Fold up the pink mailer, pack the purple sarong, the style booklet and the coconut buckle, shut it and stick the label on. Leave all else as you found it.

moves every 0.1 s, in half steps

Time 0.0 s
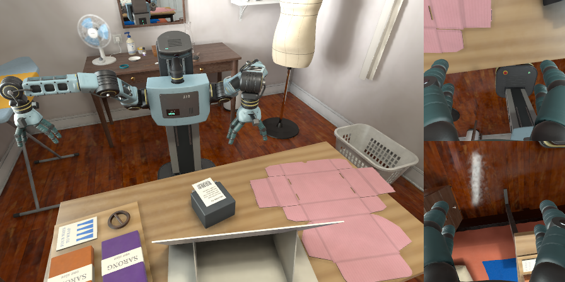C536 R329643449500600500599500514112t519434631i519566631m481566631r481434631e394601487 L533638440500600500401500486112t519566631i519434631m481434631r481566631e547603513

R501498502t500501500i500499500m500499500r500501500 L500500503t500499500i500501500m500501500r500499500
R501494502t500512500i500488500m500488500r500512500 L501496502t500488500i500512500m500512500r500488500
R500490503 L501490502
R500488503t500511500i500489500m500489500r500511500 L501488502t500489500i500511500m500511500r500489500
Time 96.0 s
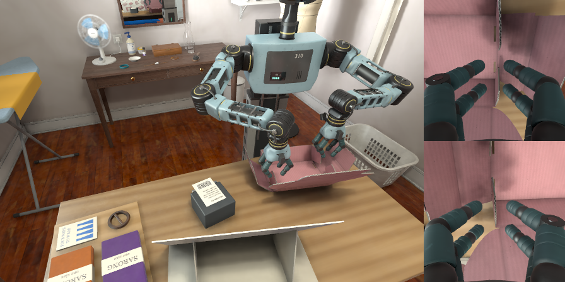C536 R556655413508599514599490512029t519477631i519523631m481523631r481477631e494605456 L611656438500600501599500513023t518519631i519480631m481481631r481520630e679608473

hold
Lm500499500
hold
R504514505497500500500
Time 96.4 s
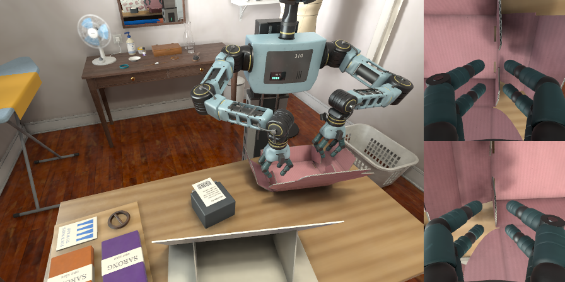C536 R556656413508599513599490512029t519477631i519523631m481523631r481477631e494605457 L611656438500600501599500513024t518520631i519480631m481480631r481520631e679608473

R509540511494502499500
R511564514494502499500
R511574514
R509564511
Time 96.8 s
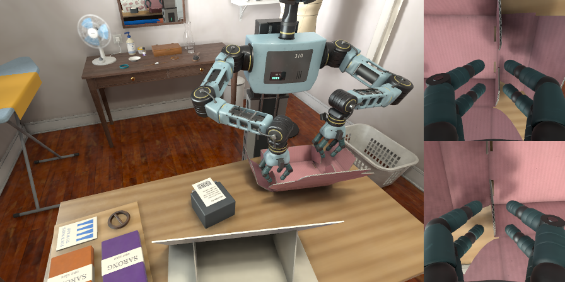C536 R557664414509599511599490511029t519477631i519523631m481523631r481477631e494609458 L611656438500600501599500513024t518520631i519480631m481480631r481520631e679608473

R505540506
hold
R500504503
Rt500505500i500495500m500495500r500505500
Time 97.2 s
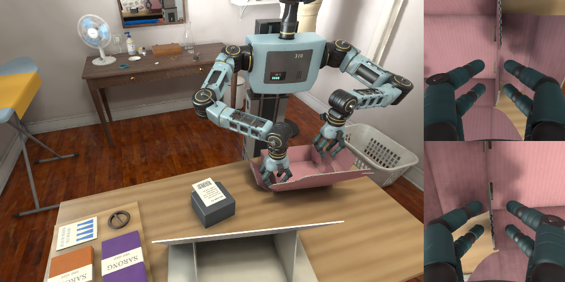C536 R558669415509599510599490511029t519477631i519523631m481523631r481477631e495611458 L611656438500600501599500513024t518520631i519480631m481480631r481520631e679608473

hold
Ri500495500r500505500
Rt500505500i500495500m500495500r500505500
Rt500505500i500495500m500495500r500505500
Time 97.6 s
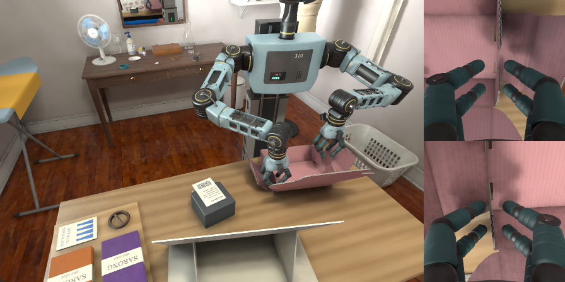C536 R558669415509599510599490511019t519483631i519518631m481518631r481482631e494611458 L611656438500600501599500513024t518520631i519480631m481480631r481520631e679608473

Ri500495500r500505500
Rt500505500i500495500m500495500r500505500
Rt500505500i500495500m500495500r500505500
Rt500505500i500495500m500495500r500505500
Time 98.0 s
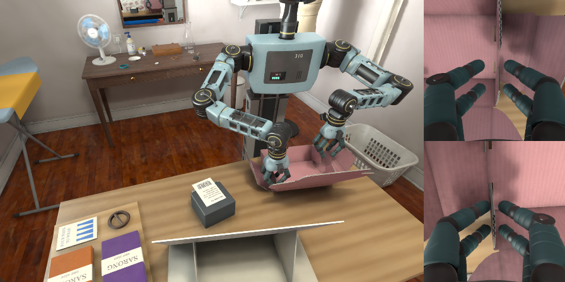C536 R558669415509599510599490511007t519489631i519512631m481513631r481488631e494611458 L611656438500600501599500513024t518520631i519480631m481480631r481520631e679608473

Rt500505500i500495500m500495500r500505500
Rt500505500i500495500m500495500r500505500
Rt500505500i500497500m500495500r500503500
Rt500501499i500498499m500499499r500502499
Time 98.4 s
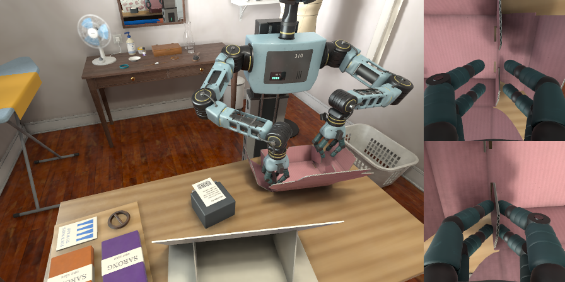C536 R558669415509599510599490511000t519493632i519509632m481508631r481491632e494611458 L611656438500600501599500513024t518520631i519480631m481480631r481520631e679608473

Rt500504498i500493497m500495497r500506497
Rt500507496i500487494m500490495r500511495
Rt500509496i500485493m500487494r500513494
Ri500486493
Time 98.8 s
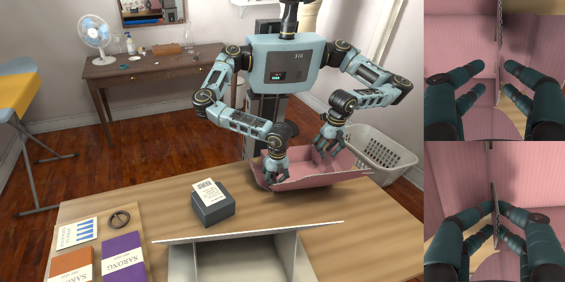C536 R558669415509599510599490511000t519493631i519508631m481507631r481493631e494611458 L611656438500600501599500513024t518520631i519480631m481480631r481520631e679608473

hold
hold
Ri500487494
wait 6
R499500506492500499500 L500504503
R499502514480500498500 L501512504
R496504521468500495500 L501522504499502498500
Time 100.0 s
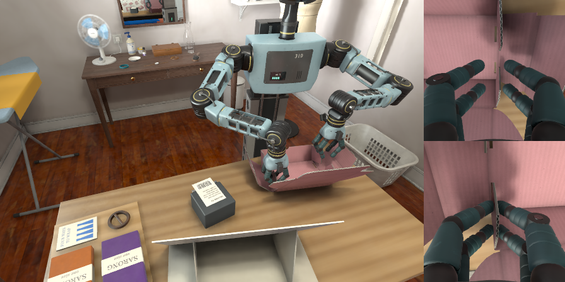C536 R558670415509599504599490512000t519493631i519508631m481507631r481493631e493611459 L612657438500600501599500513024t518520631i519480631m481480631r481520631e679608473

R496504527462500495500 L502526506
R496504524468500495500 L501534504
L501548504
L500560503
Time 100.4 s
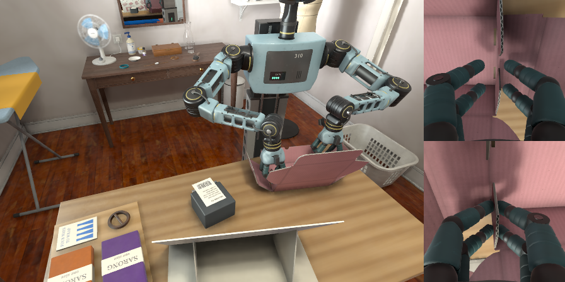C536 R557670418511599488599490514000t519493631i519508631m481507631r481493631e486612464 L612663438500600500599500512024t518520631i519480631m481480631r481520631e679610474

L501566502
R503498503499500498500 L500556503
L501534502
hold
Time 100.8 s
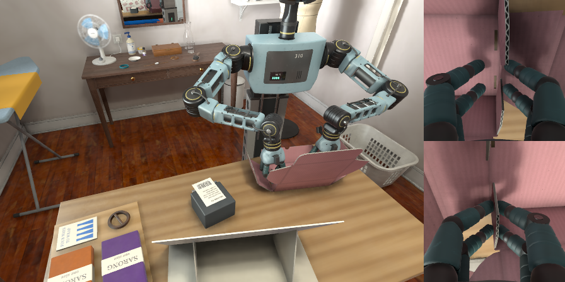C536 R558670418512598487599490514000t519493631i519508631m481507631r481493631e485612464 L612672438500600500599500512024t518520631i519480631m481480631r481520631e678614475

hold
Lt500495500i500504500m500505500r500496500
hold
Lt500495500i500504500m500505500
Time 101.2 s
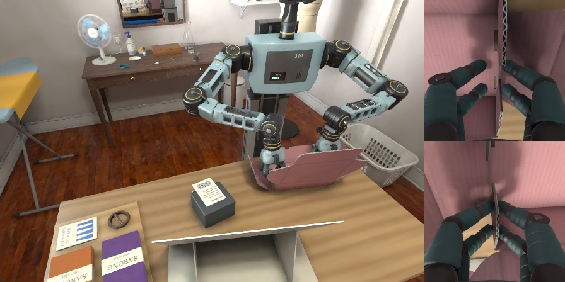C536 R558670418512598487599490514000t519493631i519508631m481507631r481493631e485612464 L612672438500600500599500512017t518516631i519483631m481484631r481517631e679614475

Lt500494500i500505500m500505500r500496500
Lt500495500m500505500r500496500
Lt500494500i500504500m500505500r500496500
Lt500494500i500504500m500505500r500496500
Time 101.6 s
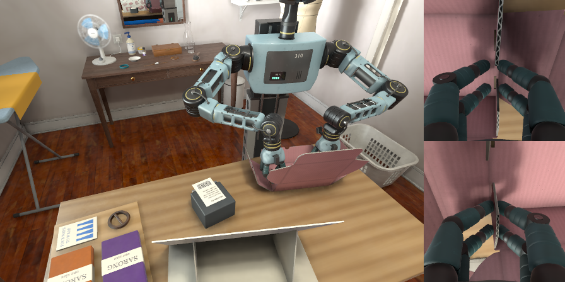C536 R558670418512598487599490514000t519493631i519508631m481507631r481493631e485612464 L612672438500600500599500512006t518510631i519487631m481489631r481514631e679614475

Lt500494500i500504500m500505500r500496500
Li500504500m500505500r500496500
Li500505500m500505500r500496500
Lt500499499i500499500r500496500
Lt500497499i500503499m500502499r500498500
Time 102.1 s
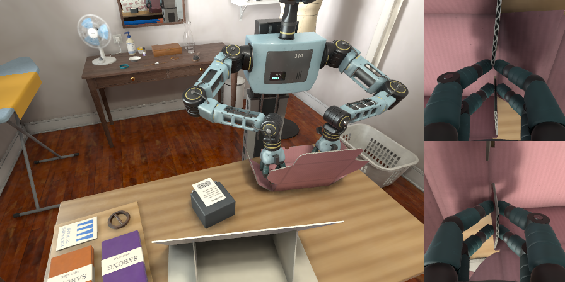C536 R558670418512598487599490514000t519493631i519508631m481507631r481493631e485612464 L612672438500600500599500512000t518506632i519490632m481493632r481510631e679614475

Lt500493497i500508496m500507496r500493497
Lt500490496i500513494m500512494r500489494
L503500503t500491495i500514493m500513493r500487493
Li500514494m500512494r500488494
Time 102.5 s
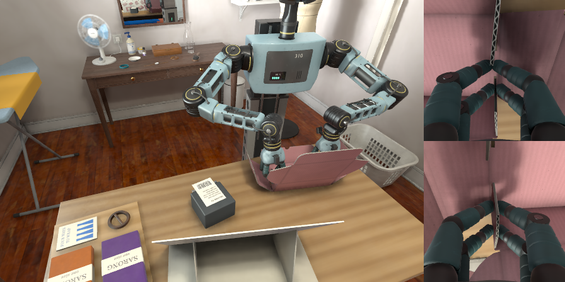C536 R558670418512598487599490514000t519493631i519508631m481507631r481493631e485612464 L612672438500600500599500512000t518504631i519490631m481495631r481509630e679614475

Lt500492496
Li500513494
L503498503
hold
Rt500504498i500493497m500494497r500506497
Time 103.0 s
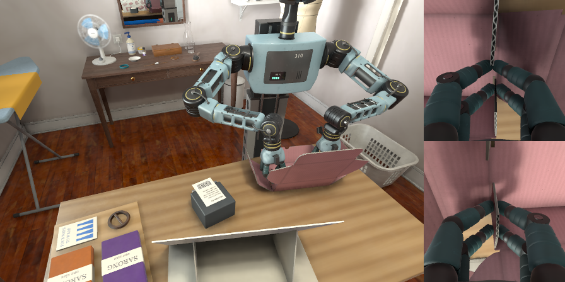C536 R558670418512598487599490514000t519493631i519508631m481507631r481493631e485612464 L612672438500600500599500512000t518505631i519490631m481495631r481509630e679614476

Rt500501500i500501500m500499500r500499500
Rt500498500i500502500m500502500r500498500
Rt500496500i500504500m500504500r500496500
Rt500489500i500510500m500511500r500490500
Rt500488500i500510500m500511500r500490500
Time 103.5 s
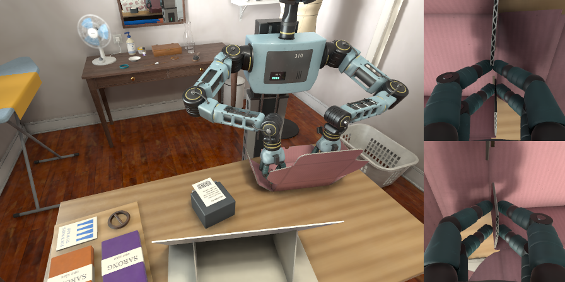C536 R558670418512598487599490514007t519489631i519512631m481512631r481488631e485612464 L612672438500600500599500512000t518505631i519490631m481495631r481509630e679614476

Rt500492500i500507500m500507500
hold
hold
hold
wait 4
